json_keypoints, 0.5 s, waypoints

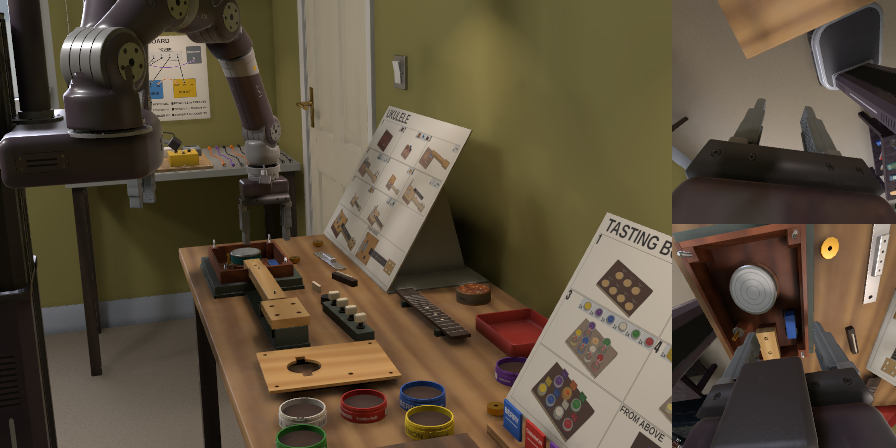R 363 137 94, 0 1 -100, 100 4 0, 76. L 127 409 137, 0 0 -100, -54 -84 0, 50. Base. Camera 40 -1588 549, 26 94 -24, 96 -27 -3
{"right": {"points": [363.3, 136.4, 214.1, 315.0, 135.4, 94.3, 410.6, 139.0, 93.9]}, "left": {"points": [127.6, 408.5, 257.2, 108.6, 378.7, 137.2, 146.3, 438.3, 137.2]}, "base": [0.0, 0.0, 0.000]}

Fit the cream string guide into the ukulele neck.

{"right": {"points": [430.1, 31.6, 195.9, 382.2, 25.3, 76.1, 477.1, 37.3, 75.7]}, "left": {"points": [128.1, 408.4, 257.2, 109.1, 378.8, 137.2, 146.8, 438.3, 137.2]}, "base": [0.0, 0.1, 0.000]}
